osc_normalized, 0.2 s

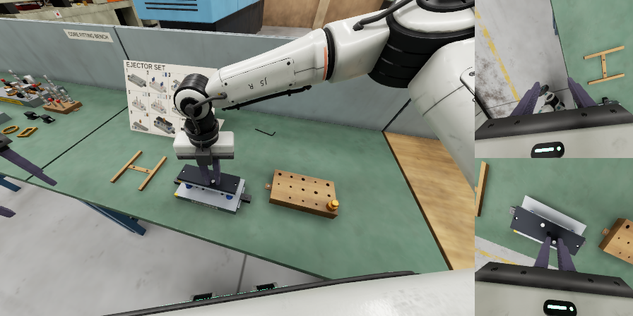R 416 32 100, 0 0 -100, -10 -99 0, 17. L 376 441 171, 0 0 -100, 87 -50 0, 72. Base. Head -7 49. Camera 148 -9 496, 65 -8 -75, -12 -99 0

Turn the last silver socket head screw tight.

[-0.001, 0.000, 0.002, -0.002, 0.001, 0.691, 0.73, 0.000, 0.000, 0.000, 0.000, 0.000, 0.000, -0.12, 0.000, 0.000, 0.000, 0.000, 0.000]
